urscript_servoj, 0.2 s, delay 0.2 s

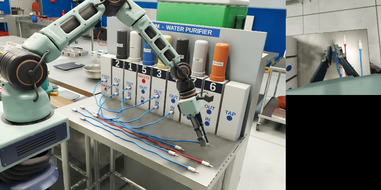R joints 8 52 -34 97 19 21 36, 493 -395 73, 8 -42 -90, -98 -19 0, 13. Torso joints 439. Base. Camera -316 -682 563, 76 55 -36, 60 -80 5
servoj([0.1332, 0.9134, -0.5962, 1.6923, 0.3242, 0.3612, 0.6350])
rq_move(231)
set_torso([0.439])
set_base([0.000, 0.000, 0.0000])

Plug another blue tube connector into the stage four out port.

servoj([0.1605, 0.6982, -0.5024, 1.7968, 0.2158, 0.3455, 0.3993])
rq_move(255)
